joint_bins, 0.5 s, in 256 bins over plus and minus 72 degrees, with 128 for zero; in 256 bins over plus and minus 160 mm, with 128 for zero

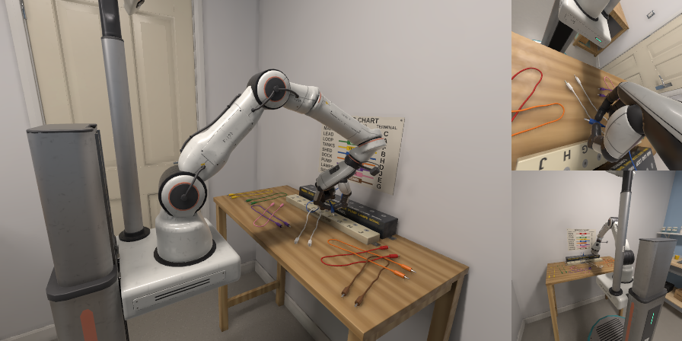R joints 10 36 81 -125 -102 48, 624 -15 98, 25 10 -96, -78 60 -14, 0, tips 25 53 153, 26 81 156, 9 64 89, -14 61 79, -31 60 72. Torso joints 556. Base. Camera -81 -642 472, 48 84 -24, 87 -50 1

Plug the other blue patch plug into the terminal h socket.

147 116 155 164 157 80 0 128 131 127 129 125 127 128 128 128 128 128 128 128 128 128 128 128 128 128
